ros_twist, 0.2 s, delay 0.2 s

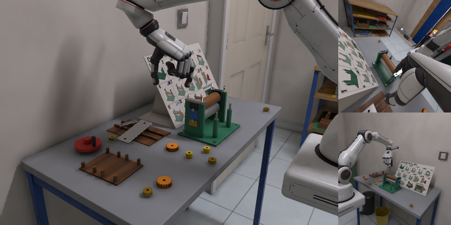R 626 54 203, 13 -10 -99, -85 -53 -6, 58, tips 21 12 177, 21 121 178, 9 62 105, -14 57 93, -30 55 84. Base. Camera 51 882 496, 54 -76 -38, -81 -58 1

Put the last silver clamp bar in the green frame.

twist: {linear: {x: 0.132, y: 0.055, z: -0.109}, angular: {x: -0.19, y: -0.15, z: 0.59}}
gripper: {position: 0.059}
thumb: {thumb_x: 0.000, thumb_y: 0.000, thumb_z: 0.000}
index: {index_x: 0.000, index_y: 0.000, index_z: 0.000}
middle: {middle_x: 0.000, middle_y: 0.000, middle_z: 0.000}
ring: {ring_x: 0.000, ring_y: 0.000, ring_z: 0.000}
little: {little_x: 0.000, little_y: 0.000, little_z: 0.000}
cmd_vel: {linear: {x: 0.000, y: 0.000}, angular: {z: 0.00}}
